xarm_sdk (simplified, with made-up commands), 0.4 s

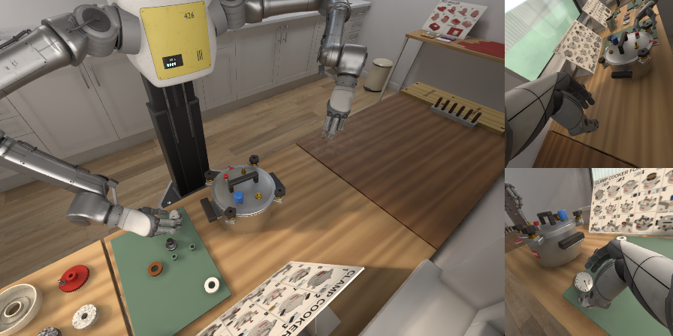R 464 -283 41, -14 72 -68, 96 26 8, 56, tips 13 15 134, 26 87 135, 7 87 135, -11 43 71. L 603 270 232, 0 0 -100, -57 82 0, 32, tips 15 -27 135, 26 -74 136, 7 -75 136, -11 -43 71. Base. Camera 956 -342 703, -55 44 -71, 61 79 2
right.set_servo_cartesian([463.6, -282.9, 41.3, 173.3, -47.0, 109.8])
right.set_gripper_position(462)
right.move_thumb(12.7, 14.7, 133.8)
right.move_index(25.7, 87.0, 135.2)
right.move_middle(7.0, 87.5, 135.3)
right.move_ring(-10.5, 43.3, 71.1)
left.set_servo_cartesian([603.1, 270.1, 231.7, -179.9, -0.1, -145.0])
left.set_gripper_position(260)
left.move_thumb(14.6, -26.7, 134.5)
left.move_index(25.6, -74.3, 135.9)
left.move_middle(7.0, -74.8, 135.5)
left.move_ring(-10.8, -43.4, 71.4)
base.move(0.0, 0.0, 0.0)

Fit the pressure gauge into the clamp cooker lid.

right.set_servo_cartesian([462.0, -275.7, 33.9, 173.4, -47.0, 109.8])
right.set_gripper_position(284)
right.move_thumb(15.1, 27.1, 133.8)
right.move_index(25.7, 75.1, 135.3)
right.move_middle(7.0, 75.5, 135.3)
right.move_ring(-10.6, 43.1, 71.2)
left.set_servo_cartesian([602.7, 270.1, 232.0, -179.9, -0.1, -145.0])
left.set_gripper_position(259)
left.move_thumb(14.4, -26.8, 134.5)
left.move_middle(7.0, -74.7, 135.5)
left.move_ring(-10.8, -43.4, 71.5)
base.move(-0.1, -0.1, 0.0)
